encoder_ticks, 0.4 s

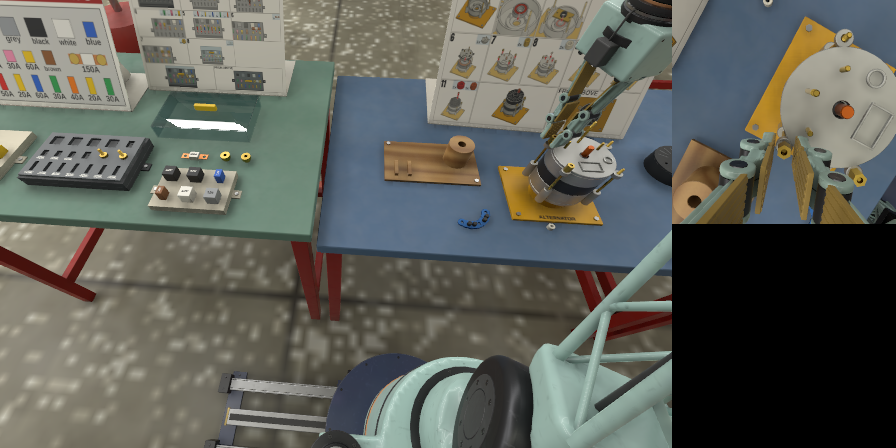R joints 23 23 116 0 41 -133, 612 -247 976, 0 0 -100, -94 -34 0, 20. Torso joints 28. Base. Camera 49 214 1443, 53 3 -85, 7 -100 0
2310,2304,3373,2046,2517,534,20,28,0,0,2048

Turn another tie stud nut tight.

2310,2304,3373,2046,2517,534,8,28,0,0,2048
